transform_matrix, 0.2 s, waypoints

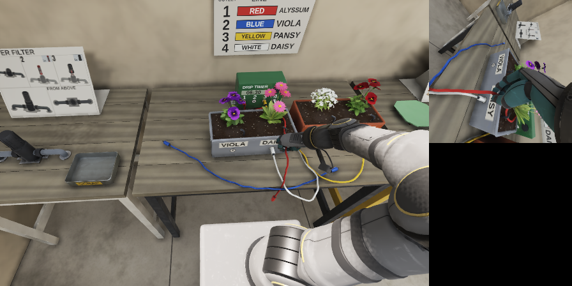R 392 -105 1002, 31 -19 -93, 43 90 -4, 1, tips 13 33 104, 20 46 105, 5 46 104. Base. Head -3 53. Camera 13 155 1558, 60 -3 -80, -5 -100 0
matrix: -0.848 0.431 0.309 0.392 0.390 0.902 -0.187 -0.105 -0.359 -0.038 -0.933 1.002; gripper: 0.001; thumb: 0.013 0.033 0.104; index: 0.020 0.046 0.105; middle: 0.005 0.046 0.104
base: 0.000 0.000 0.000
head: -0.050 0.932

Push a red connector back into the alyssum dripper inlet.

matrix: -0.845 0.443 0.299 0.396 0.403 0.896 -0.185 -0.105 -0.350 -0.036 -0.936 1.012; gripper: 0.000; thumb: 0.014 0.041 0.101; index: 0.019 0.042 0.103; middle: 0.005 0.043 0.103
